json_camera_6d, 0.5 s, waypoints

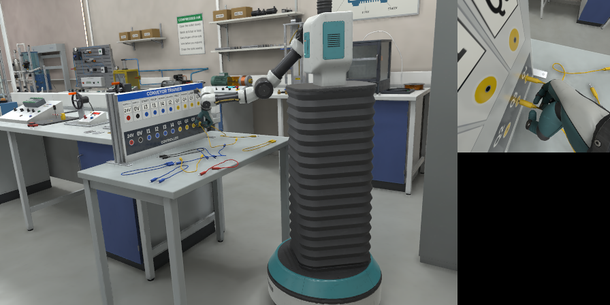R -176 -142 2194, -56 80 19, 56 20 81, 6, tips 17 32 106, 18 62 108, 6 43 74, -10 41 66, -22 39 60. Base. Camera 1256, -6 -97 -25
{"arm": {"position": [-0.176, -0.142, 2.194], "rotation": [-0.611, -0.560, 0.559, 0.555, 0.200, 0.807], "gripper": 0.006, "thumb": [0.017, 0.032, 0.106], "index": [0.018, 0.062, 0.108], "middle": [0.006, 0.043, 0.074], "ring": [-0.010, 0.041, 0.066], "little": [-0.022, 0.039, 0.060]}, "base": [0.000, 0.000, 0.000]}

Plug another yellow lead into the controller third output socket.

{"arm": {"position": [-0.176, -0.142, 2.195], "rotation": [-0.611, -0.560, 0.559, 0.555, 0.201, 0.807], "gripper": 0.000, "thumb": [0.017, 0.036, 0.106], "index": [0.018, 0.055, 0.108], "middle": [0.006, 0.044, 0.075], "ring": [-0.010, 0.040, 0.066], "little": [-0.021, 0.039, 0.059]}, "base": [0.000, 0.000, 0.000]}
